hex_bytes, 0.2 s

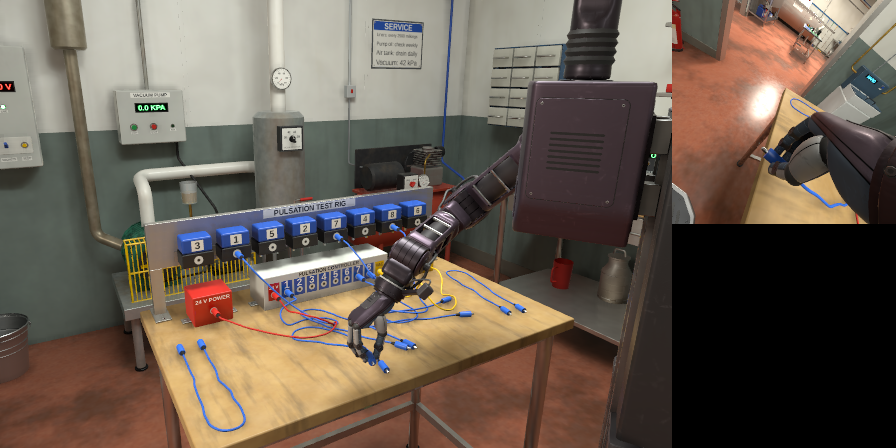R 64 501 816, 6 99 -12, -95 3 -31, 9, tips 14 27 105, 18 49 105, 3 47 106, -10 42 102, -23 43 91. Base. Camera 1414, 0 28 96, 100 0 0

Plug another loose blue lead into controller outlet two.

7E8808804800800800FFF8008008008008008008008008008008008008008008007FE800802
